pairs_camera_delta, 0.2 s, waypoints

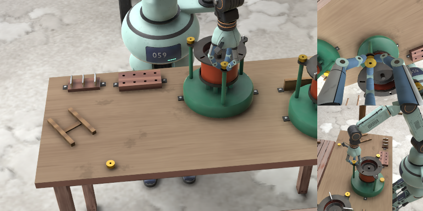R 222 -138 1755, 4 75 66, -61 -50 61, 21, tips 0 -18 146, 17 10 146, -16 9 145. Base. Camera 1289, -5 -75 -66

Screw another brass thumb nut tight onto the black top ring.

position x=-1 y=+0 z=-1 rotation rx=+0.1 ry=-0.3 rz=-0.3 grip=-15 thumb thumb_x=+0 thumb_y=+10 thumb_z=-5 index index_x=-13 index_y=-8 index_z=-7 middle middle_x=+12 middle_y=-7 middle_z=-6 | base forward=+0 left=+0 turn_left=+0.0
